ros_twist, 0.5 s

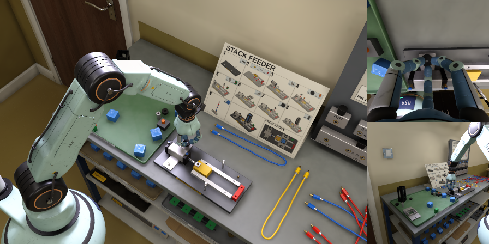R 463 -183 955, 0 -1 -100, -55 -84 0, 14, tips 0 -15 146, 13 8 147, -11 7 146. Base. Camera -181 -621 2104, 49 35 -80, 57 -82 -1

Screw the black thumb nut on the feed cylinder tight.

twist: {linear: {x: 0.000, y: 0.000, z: 0.006}, angular: {x: 0.00, y: -0.01, z: -1.96}}
gripper: {position: 0.020}
thumb: {thumb_x: 0.000, thumb_y: 0.000, thumb_z: 0.000}
index: {index_x: 0.000, index_y: 0.000, index_z: 0.000}
middle: {middle_x: -0.004, middle_y: 0.001, middle_z: -0.001}
cmd_vel: {linear: {x: 0.000, y: 0.000}, angular: {z: 0.000}}
